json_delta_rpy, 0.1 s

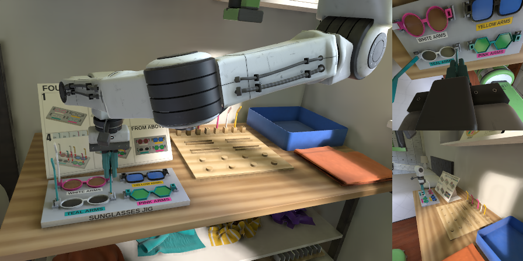R 499 466 111, -1 -1 -100, 14 -99 1, 8. Base. Camera -172 419 508, 90 -23 -37, -21 -97 9

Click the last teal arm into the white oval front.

{"arm": {"position": {"x": -0.3, "y": 0.5, "z": -1.9}, "grip": 0.00}}
